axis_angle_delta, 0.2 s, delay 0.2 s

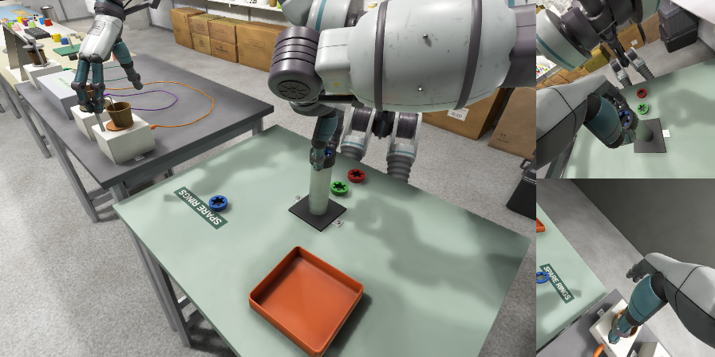R 517 -612 256, 0 0 -100, 100 0 0, 119, tips 21 -14 152, 30 130 154, 6 130 155. L 479 -103 171, 0 1 -100, 100 -7 0, 48, tips 22 -24 153, 30 -92 154, 6 -92 154. Camera 1043 6 544, -73 -31 -61, -38 93 -3

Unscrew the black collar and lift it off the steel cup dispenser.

right position: 0.0 -0.1 0.0; rotation: -0.89 0.39 -0.23 0.1
left position: 0.0 -0.1 0.1; rotation: -0.01 0.00 1.00 51.0; gripper: 3.4; thumb: 0.0 -1.2 -0.2; index: 0.0 0.9 -0.1; middle: 0.0 0.5 -0.1
